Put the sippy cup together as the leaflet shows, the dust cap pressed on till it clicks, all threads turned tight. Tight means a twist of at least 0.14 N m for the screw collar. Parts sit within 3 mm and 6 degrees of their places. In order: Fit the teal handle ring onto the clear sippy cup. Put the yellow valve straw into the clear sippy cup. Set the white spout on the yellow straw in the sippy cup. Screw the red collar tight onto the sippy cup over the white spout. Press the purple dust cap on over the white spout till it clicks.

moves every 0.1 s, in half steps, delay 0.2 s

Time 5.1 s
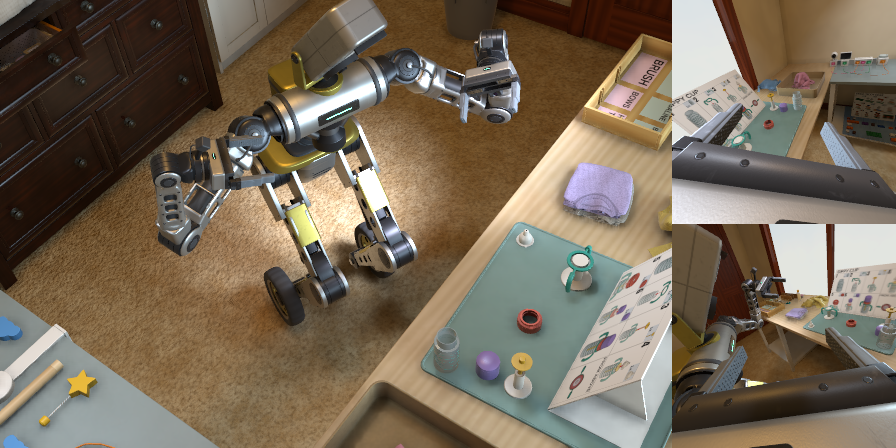C549 R436817573594518527527503404110e373877573 L559827607484519403410538522110e577885681

hold
R500496500 L500496500
R500488500e500488500 L500488500e500488500
R500478500e500478500 L500478500e498478501
R500466500e502468499 L500468500e498468501
R500458500e500458500 L500458500e502458499
R500448500e496448499 L500448500e506448498
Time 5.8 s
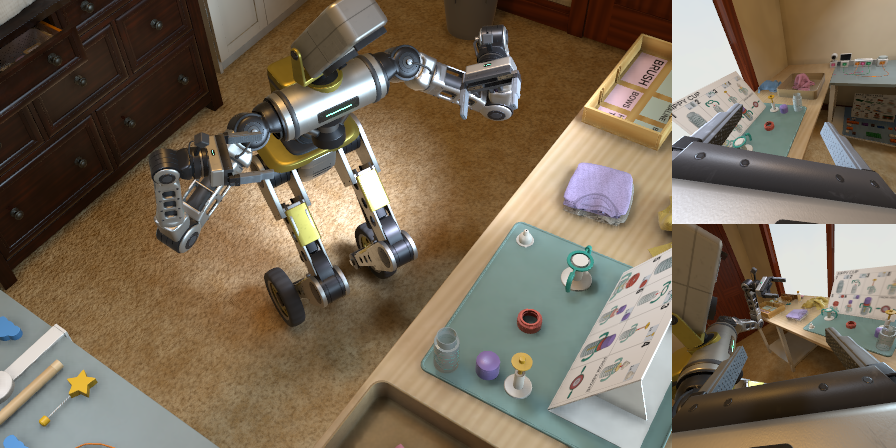C549 R436813573594518527527503404110e373874573 L559823607484519403410538522110e578882681

R500450500e496450499 L500450500e504450499
R500456500e500456500 L500456500e500456500
R500458500e500458500 L500456500e500456500
R500458500e500458500 L500456500e500456500
R500458500e500458500 L500458500e500458500
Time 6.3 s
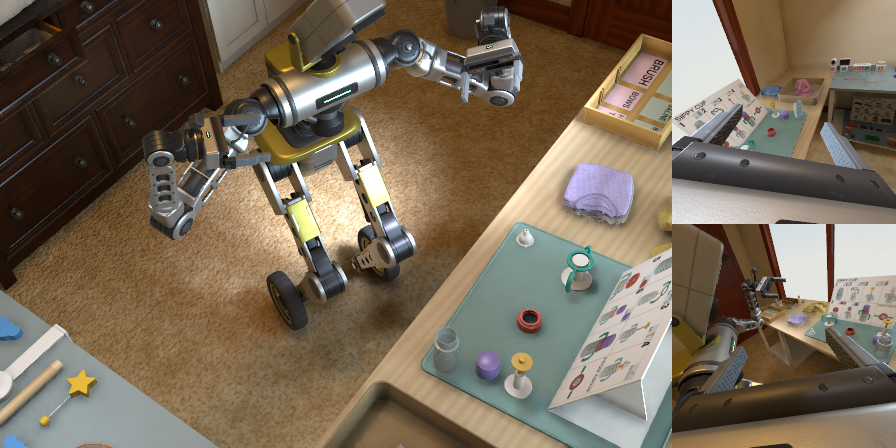C549 R436800573594518527527503404110e372861573 L559810607484520403410538522110e578869681

R500460500e502460499 L500462500e498462501
R500460500e500460500 L500460500e498462501
R500460500e500460500 L500458500e500460500
R500460500e500460500 L500458500e500458500
R500460500e500460500 L500460500e500460500
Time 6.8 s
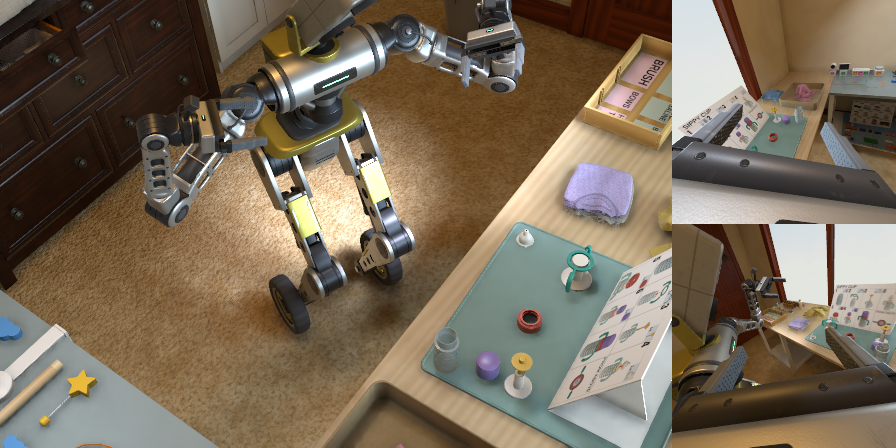C549 R436789573594518527527503404110e372850573 L559799607484519403410538522110e578858681

R500458500e500458500 L500460500e500460500
R500458500e500458500 L500460500e500460500
R500460500e500462500 L500460500e498462501
R500460500e500460500 L500460500e500460500
R500462500e500462500 L500462500e500462500
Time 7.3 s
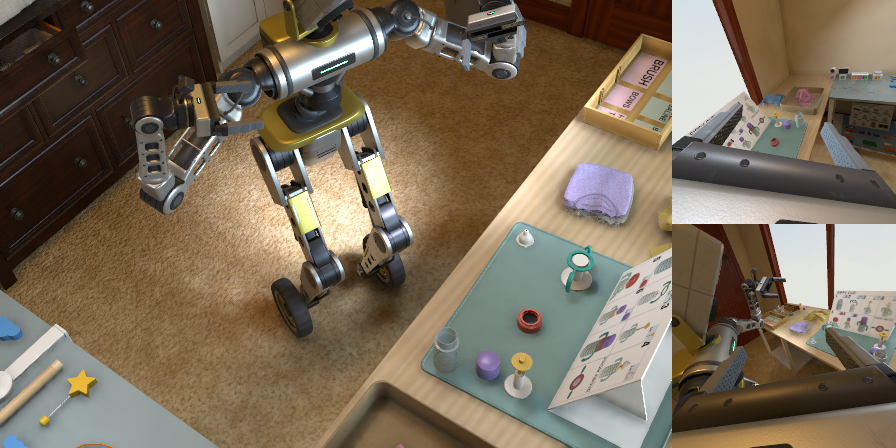C549 R436777573594519527527503404110e372838573 L559788607484520403410538522110e579846681

R500470500e504470501 L500468500e496470501
R500480500e507482502 L500480500e492480502
hold
hold
hold
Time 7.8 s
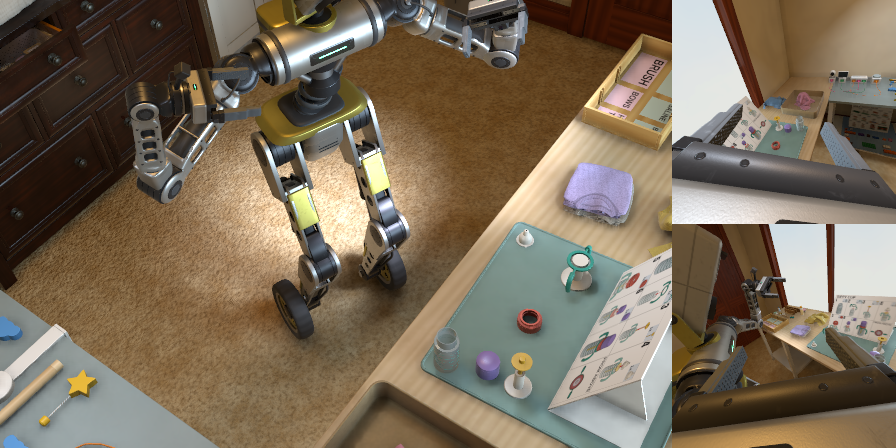C549 R436770573594518527527503404110e373829573 L559780607484519403410538522110e578838681

hold
hold
hold
B500500494
B500500484
B500500472
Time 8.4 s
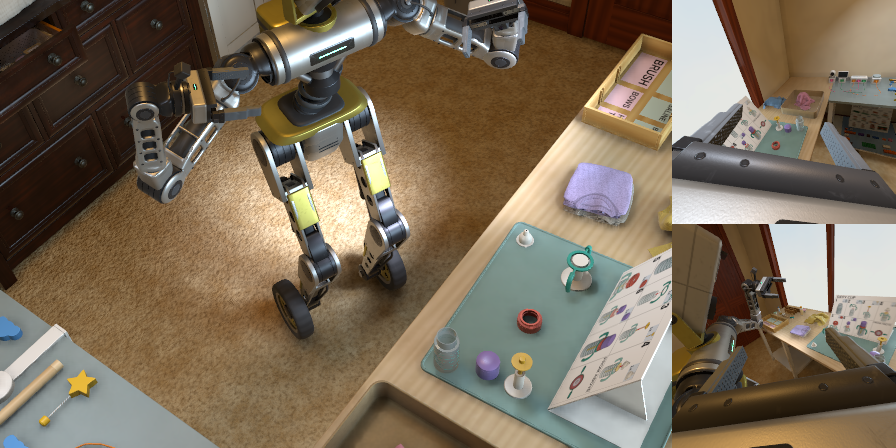C549 R436770573594518527527503404110e373829573 L559780607484519403410538523110e577838681

L498498499 B500500462
R498500501 B500500452
B500500443
R498500501 B500500435
L499500498 B500500430
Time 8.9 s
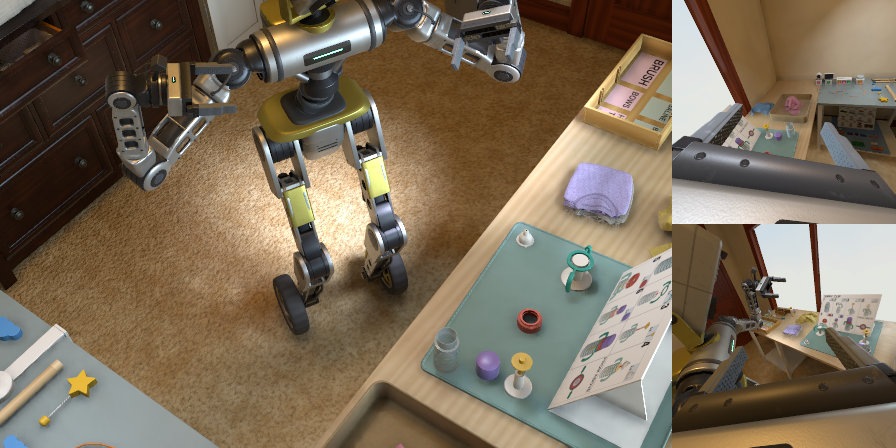C549 R423770577597518514513503401110e363829584 L550780594471519406414538535110e579837667

B500500426
B500500423
B500500422
B500500423
B500500426
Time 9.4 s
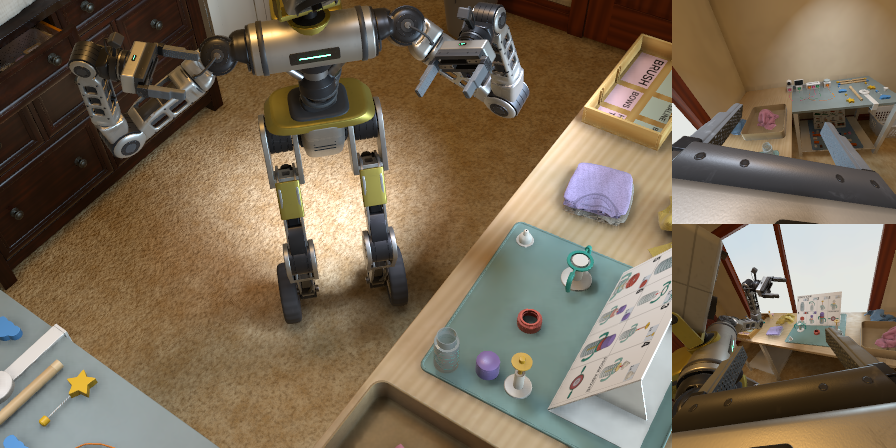C549 R400770590597518487486503401110e345829612 L526780571446520418427538557110e574837635

B500500430
B500500436
L501500502 B500500443
B500500452
B500500462
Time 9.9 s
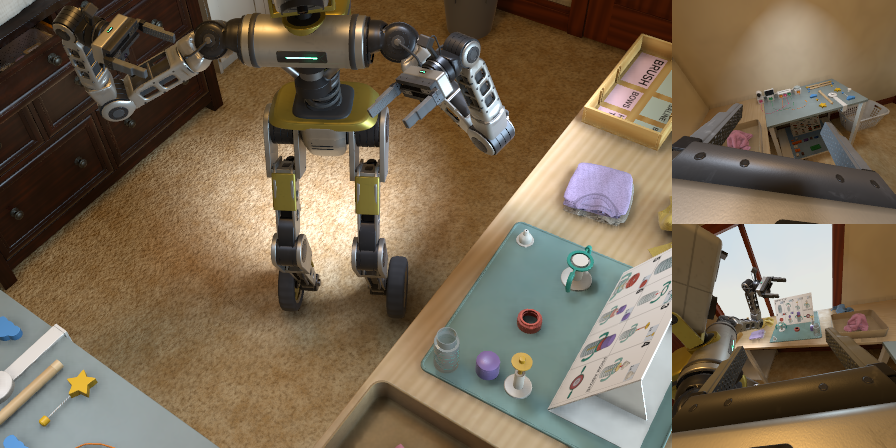C549 R382770608590518461460503408110e334829645 L499780556426520435445538574110e561837604

B500500473
L502500499 B500500484
R501500498 L504500501 B501500495
B504500507
B510500519
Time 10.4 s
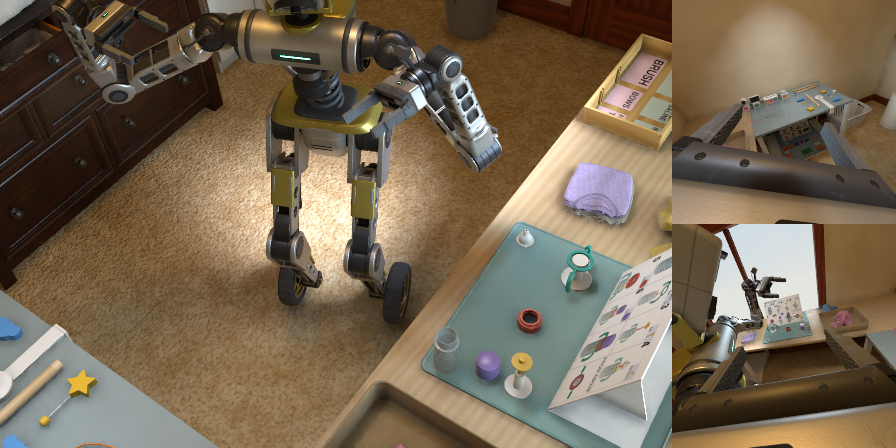C549 R376770617585518451450503413110e333829662 L487780553420519444453538580110e553837591

B517500531
R501500496 B523501541
B528502550
B533502559
L502500499 B537502566
